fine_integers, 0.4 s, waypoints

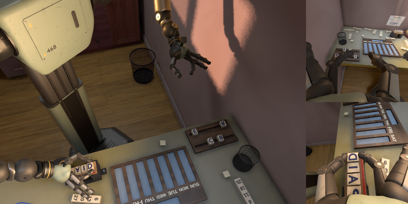R 345 -213 105, 46 65 -60, 80 -60 -3, 24, tips 0 -33 145, 23 103 128, 0 9 147, -23 103 128. L 451 334 281, 78 -54 -31, -57 -82 -1, 38, tips 0 39 145, 23 -103 128, 0 -17 147, -23 -103 128. Base. Camera 743 -308 974, -36 48 -80, 80 60 0
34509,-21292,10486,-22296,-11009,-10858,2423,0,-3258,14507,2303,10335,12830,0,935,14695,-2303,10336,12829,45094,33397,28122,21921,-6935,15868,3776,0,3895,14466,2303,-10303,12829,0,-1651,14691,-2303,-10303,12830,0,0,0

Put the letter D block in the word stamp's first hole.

34445,-21265,9954,-22331,-10999,-10865,982,0,-2111,14265,2303,10304,12849,0,-543,14069,-2303,10304,12849,45126,33445,28119,21916,-6927,15867,3746,0,3906,14478,2303,-10326,12809,0,-1640,14695,-2303,-10326,12809,30,27,6
